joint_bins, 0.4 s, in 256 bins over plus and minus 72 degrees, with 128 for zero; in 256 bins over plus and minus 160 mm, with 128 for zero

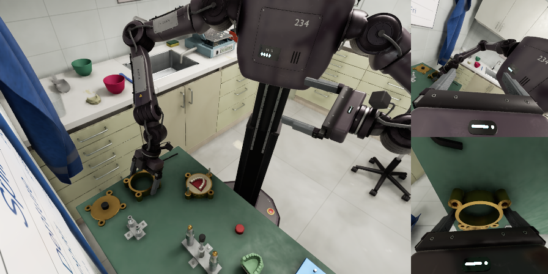R joints 29 69 -74 100 -23 -38 -68, 432 -360 901, 41 -13 -90, 29 96 0, 110. L joints 21 57 -13 122 -62 52 -104, 343 77 1339, -29 -95 -7, -87 23 44, 110. Torso joints 934. Camera 860 34 1631, -70 -25 -67, -37 93 4

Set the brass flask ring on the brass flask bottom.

128 128 128 128 128 128 128 162 128 128 128 128 128 128 128 255 128
